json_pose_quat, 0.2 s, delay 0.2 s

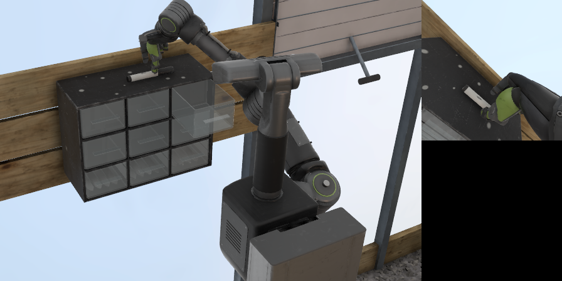R 603 17 1344, 6 0 -100, 100 -1 6, 25, tips 16 22 113, 17 77 113, 6 50 71, -12 46 63, -26 44 58. Camera -936 733 2187, 72 -43 -54, -49 -87 4
{"arm": {"position": [0.603, 0.017, 1.344], "rotation": [0.023, 0.709, 0.704, 0.022], "gripper": 0.025, "thumb": [0.016, 0.022, 0.113], "index": [0.017, 0.077, 0.113], "middle": [0.006, 0.050, 0.071], "ring": [-0.012, 0.046, 0.063], "little": [-0.026, 0.044, 0.058]}}

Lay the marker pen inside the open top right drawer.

{"arm": {"position": [0.602, 0.027, 1.333], "rotation": [0.012, 0.709, 0.705, 0.009], "gripper": 0.015, "thumb": [0.016, 0.029, 0.113], "index": [0.018, 0.070, 0.113], "little": [-0.026, 0.044, 0.057]}}
